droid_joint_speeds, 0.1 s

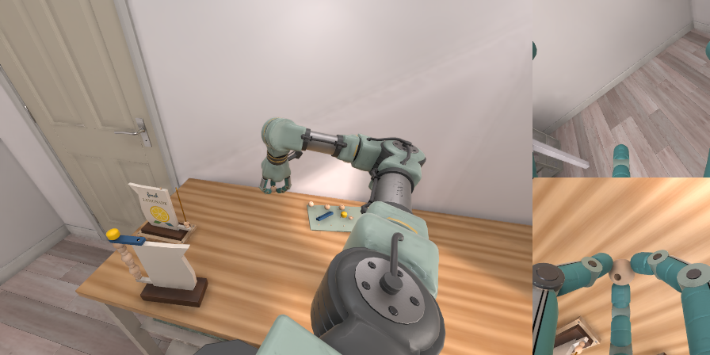R joints 96 93 -87 116 113 -113 -71, 367 -559 962, 21 -25 -94, -61 72 -33, 20, tips 0 -17 147, 16 9 146, -16 9 146. L joints 4 70 62 133 -138 106 -95, 379 487 1234, 97 4 -25, 6 -100 4, 142, tips 0 82 147, 71 -41 147, -71 -41 147. Torso joints 317. Base. Head -56 33. Camera 72 -74 1373, 47 -70 -54, -83 -56 0

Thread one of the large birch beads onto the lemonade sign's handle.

[0.06, -0.57, 0.12, -0.12, 0.25, -0.27, 0.20, 0.97, 0.000, 0.000, 0.000, 0.000, 0.000, 0.000, 0.000, 0.000, 0.000, 0.00, 0.00, 0.01, 0.00, 0.00, 0.01, 0.00, 0.00, 0.000, 0.000, 0.000, 0.000, 0.000, 0.000, 0.000, 0.000, 0.000, 0.000, 0.000, 0.000, 0.00, 0.00, 0.00]
